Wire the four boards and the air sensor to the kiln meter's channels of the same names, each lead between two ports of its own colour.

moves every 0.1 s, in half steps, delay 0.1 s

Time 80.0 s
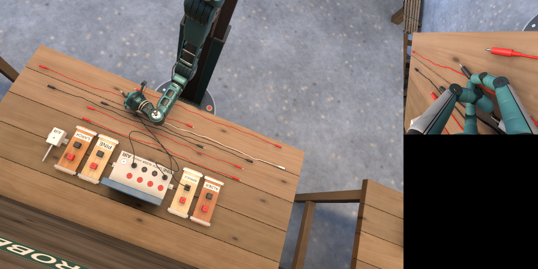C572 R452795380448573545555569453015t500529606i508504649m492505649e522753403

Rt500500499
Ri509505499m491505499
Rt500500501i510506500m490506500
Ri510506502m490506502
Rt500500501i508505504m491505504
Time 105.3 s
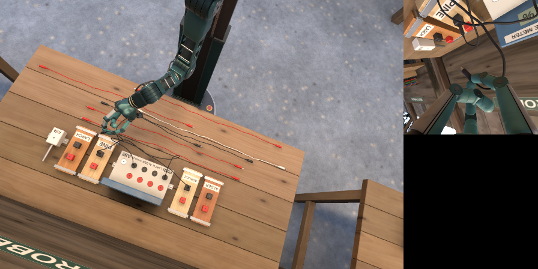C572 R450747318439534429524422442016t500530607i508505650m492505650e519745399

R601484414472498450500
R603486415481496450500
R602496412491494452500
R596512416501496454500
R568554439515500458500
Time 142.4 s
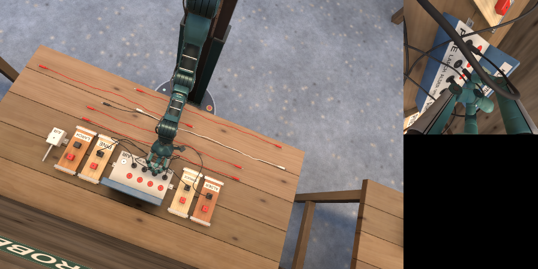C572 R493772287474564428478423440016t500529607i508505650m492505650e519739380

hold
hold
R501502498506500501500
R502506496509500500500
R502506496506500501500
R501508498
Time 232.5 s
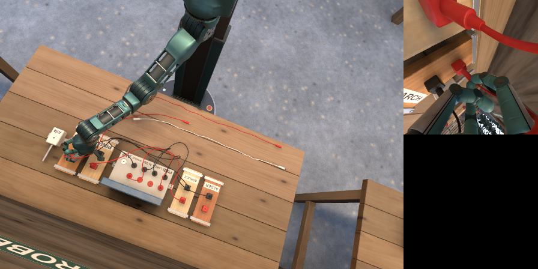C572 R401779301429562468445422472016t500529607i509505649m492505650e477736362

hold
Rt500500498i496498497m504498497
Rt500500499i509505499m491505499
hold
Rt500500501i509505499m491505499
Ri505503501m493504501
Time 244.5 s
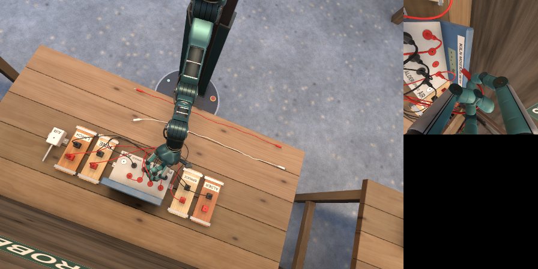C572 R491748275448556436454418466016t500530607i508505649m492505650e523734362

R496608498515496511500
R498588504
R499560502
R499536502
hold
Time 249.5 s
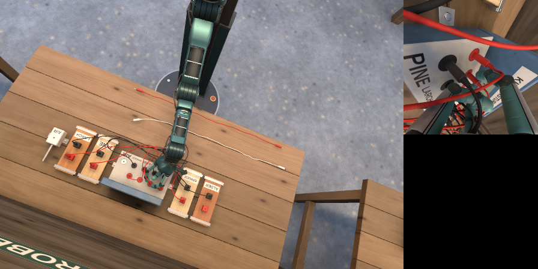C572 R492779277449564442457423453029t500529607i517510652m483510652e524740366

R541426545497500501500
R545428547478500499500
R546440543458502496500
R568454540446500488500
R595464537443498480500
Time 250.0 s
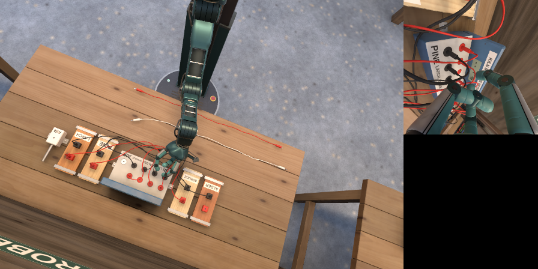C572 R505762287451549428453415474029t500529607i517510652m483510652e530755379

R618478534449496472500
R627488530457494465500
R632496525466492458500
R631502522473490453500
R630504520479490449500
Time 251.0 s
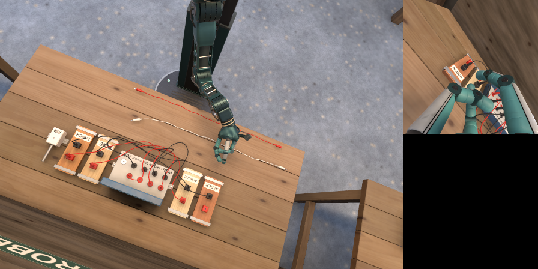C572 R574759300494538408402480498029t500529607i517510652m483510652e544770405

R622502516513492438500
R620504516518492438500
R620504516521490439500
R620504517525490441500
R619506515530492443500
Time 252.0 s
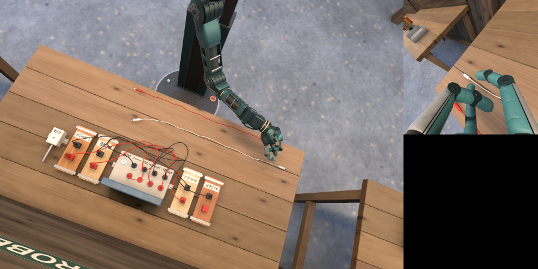C572 R638770307550560438431571513029t500529607i517510652m483510652e561764398

R530594487549512479500
R517582486542512484500
R509560489530510492500
R508542493520508496500
R504522495510504498500
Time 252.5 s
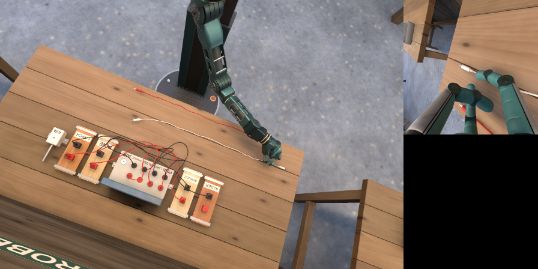C572 R643790305554572456443570544029t500529607i517510652m483510652e565759392

R501508498
hold
hold
Ri496498500m503498500
hold
hold
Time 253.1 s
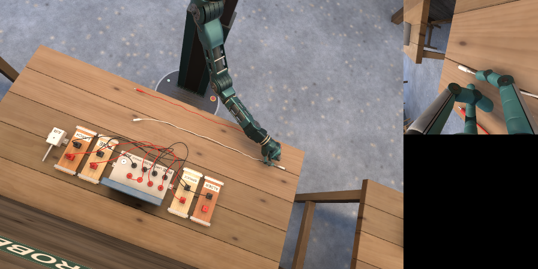C572 R644791304554572456444569545027t500529607i516509652m484509653e565758392

hold
hold
hold
hold
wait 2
R515500487
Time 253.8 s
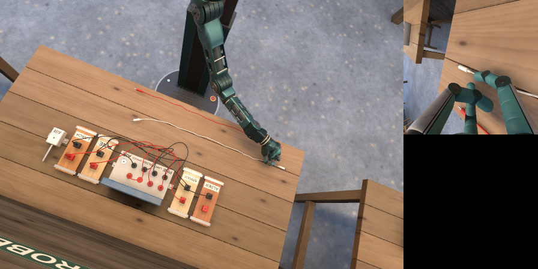C572 R644791305554572456444569545024t500529607i514508652m486508652e565758392

R530502474
R531510475501500498500
R519518482
R509520491500502500500
R502516496
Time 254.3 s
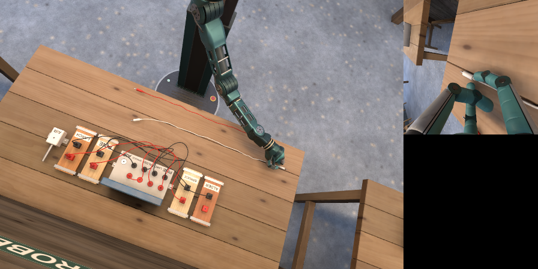C572 R649793300554572457444569546024t500529607i514508652m486508652e571751385

R500510500
Ri501500501
Ri502501501m498501501
Ri503502502m497502502
Ri504502503
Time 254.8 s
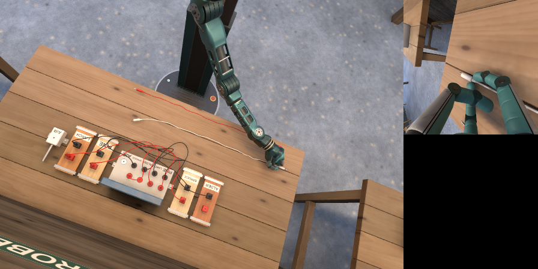C572 R649794299554572456445570546023t500529607i513507652m487507652e571750385

Ri493496500m507496500
Rt500500499i482490488m518490488
Rm517490488
Ri488494491m512494491
Ri490496494m510495494
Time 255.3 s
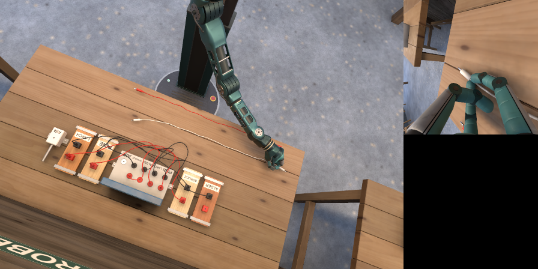C572 R649795299554572456445569546015t500529606i507504650m492505650e571750385

R499500502i491496495
Ri491496495m509495495
hold
hold
hold
R500482500491496500500
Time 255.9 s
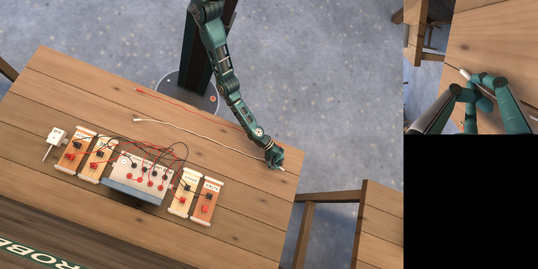C572 R649795299554572456445570546015t500529606i508504650m492505650e571750385

R499462502479492502500
R499436502466488502500
R497418503456486504500
R490402502446486508500
R479398502441486513500
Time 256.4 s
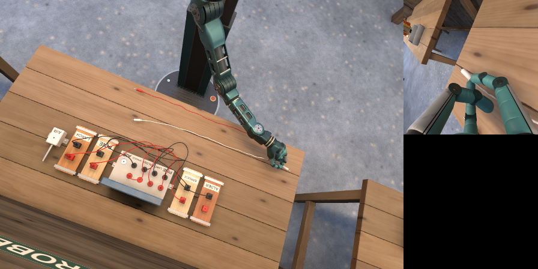C572 R649780300557560443439577520015t500529606i508504650m492505650e567756390

R448414503439490518500
R413436502442496522500
R391456503444502527500
R383466501446504532500
R383478501449506538500
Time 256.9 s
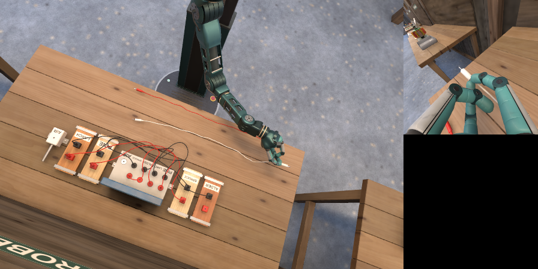C572 R629761300550534420424561478015t500529606i508504650m492505650e554766399

R381482500453508540500
R381486500454510543500
R382488499457510546500
R382490499460512550500
R381490500463512551500
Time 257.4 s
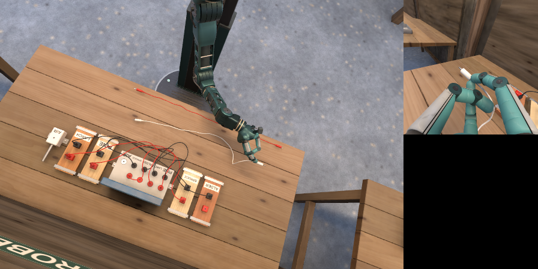C572 R597756299534513407406514468015t500529606i508504650m492505650e542772409

R381490500467512553500
R380488498469514554500
R380488498472514556500
R377488499476514557500
R375488500481514560500
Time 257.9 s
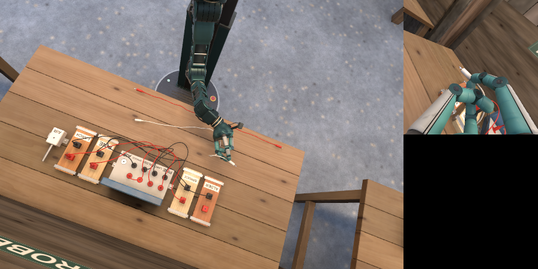C572 R565752300520498402411459482015t500529606i508504650m492505650e535773413

R373488499484514559500
R371486498488512560500
R368484499492512560500
R368484499497512558500
R368484499503512556500
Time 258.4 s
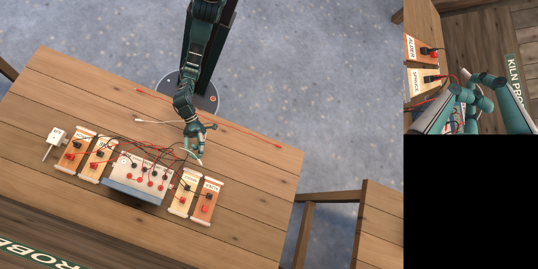C572 R534749300513495401441420496015t500529606i508504650m492505650e529773411

R369484497508512554500
R369484497512510552500
R368486499517508545500
R368486499519506540500
R368488499526506534500
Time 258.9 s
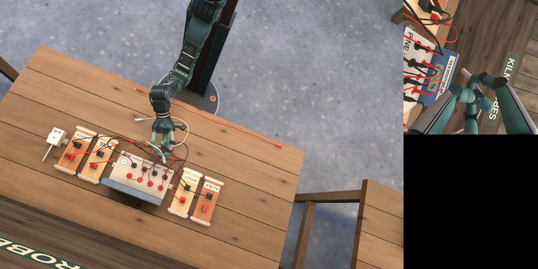C572 R495745300504509401488401490015t500529606i508504650m492505650e513764398

R368492499531504528500
R369502497537502519500
R376518496542502510500
R411556497545498498500
R453590498544494491500
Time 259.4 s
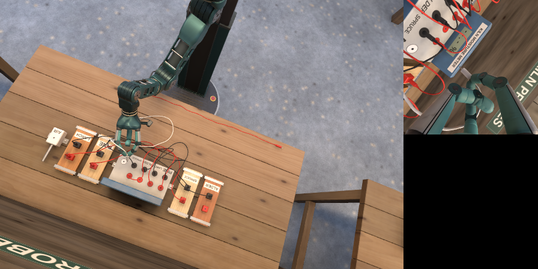C572 R461748300499540408506409460015t500529606i508504650m492505650e494747385

R483600499528496491500
R497590501
R504570502503500499500
R502546501
R500522500
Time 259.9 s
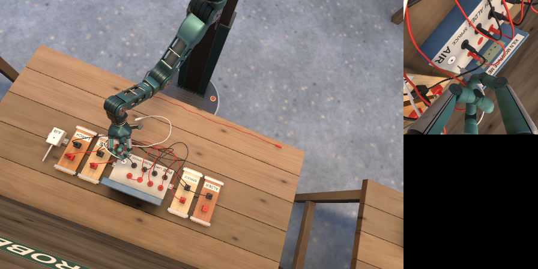C572 R457770300505555417503417445014t500529606i507504649m493504650e494747386

hold
hold
hold
hold
hold
R500502500497500501500
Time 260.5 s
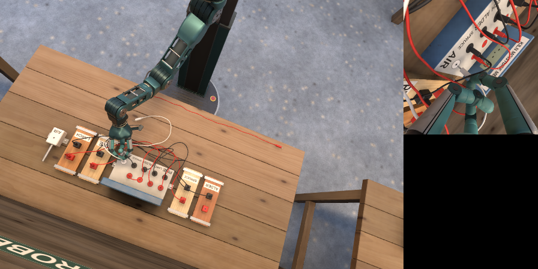C572 R457772300505555417503417445014t500529606i507504649m493504650e494748386

R500504500494500504500
R502506501495500502500
R502506501
R500506500
R500510500
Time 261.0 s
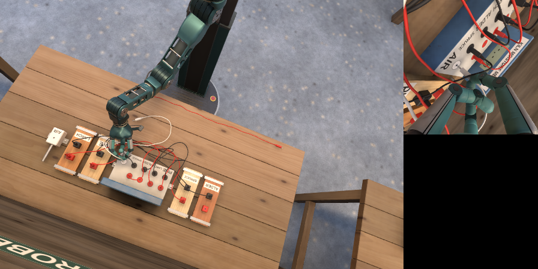C572 R457773300504553415504415447014t500529606i507504649m493504650e495750387

R500512500
R500512500
hold
hold
hold
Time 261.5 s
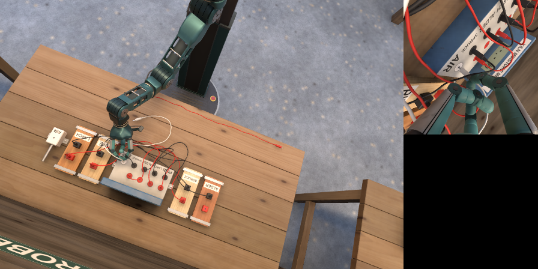C572 R457775300504552415504415448014t500529606i507504649m493504650e496750388

hold
R500506500
R500510500
R500514500
R500516500
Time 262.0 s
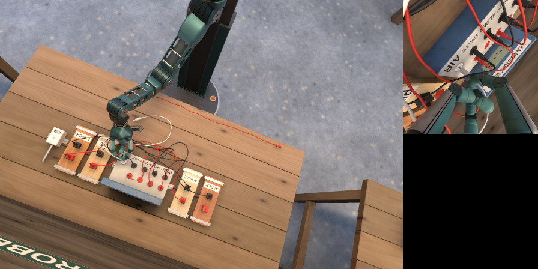C572 R457776300504552415504415448014t500529606i507504649m493504650e496750388

R502518501
R502522501
R500524500
R500526500
R500526500
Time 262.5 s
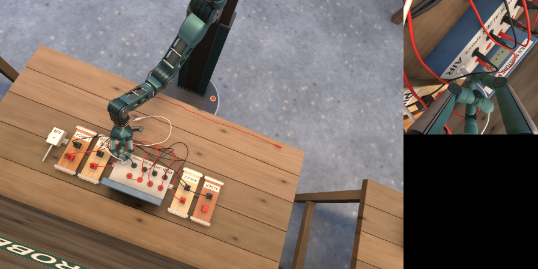C572 R457778300504552414504414449015t500529606i508504650m492504650e496751388

R502528501
R500532500
R501532498t500500498
Rt500500499
hold
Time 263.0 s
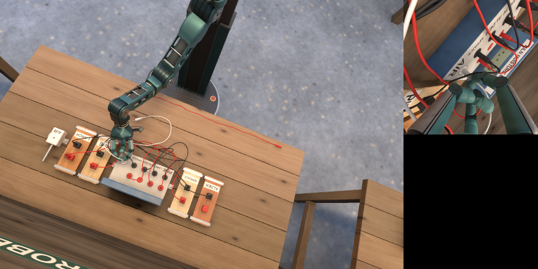C572 R457778300504550414505414450017t500529605i509505650m492505650e496751389

Rt500500501
Rt500500502i497498498m503498498
Ri509505499m491505499
hold
Ri509505499m491505499
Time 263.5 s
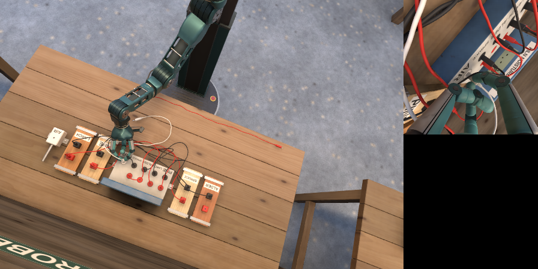C572 R457782300504552415504415448022t500529607i513507649m488507649e497752389

Rt500500498i506503501m491505500
Ri501501502m497502502
Ri499499503m501500503
Rm503498503
R499502497
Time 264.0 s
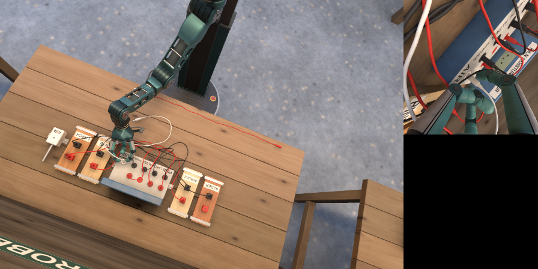C572 R457782300504553415504415447032t500529605i518511651m480511651e497752389

Rt500500501
hold
Rt500500501
Rt500500501
R500500500
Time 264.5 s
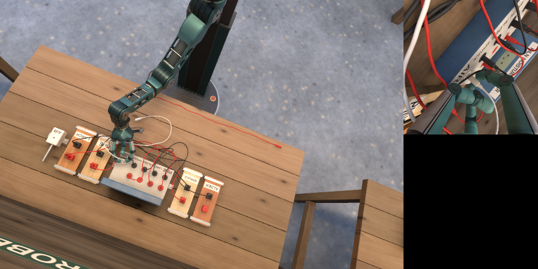C572 R457782300504553415504415447030t500529606i517510652m483510652e497751389

R499490511
R498474528
R498452547
R497436565
R499436565493500515500
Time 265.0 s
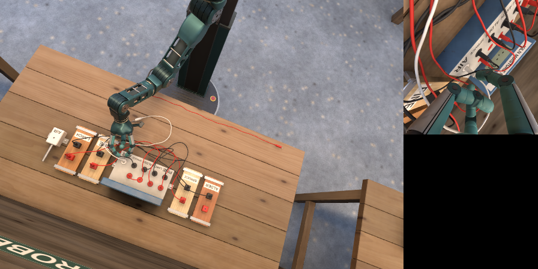C572 R457773309504553415504415447030t500529607i517510652m483510652e496754393

R499448555482498536500
R507460547478496552500
R511466547481494560500
R519472546487494562500
R526480549493492563500
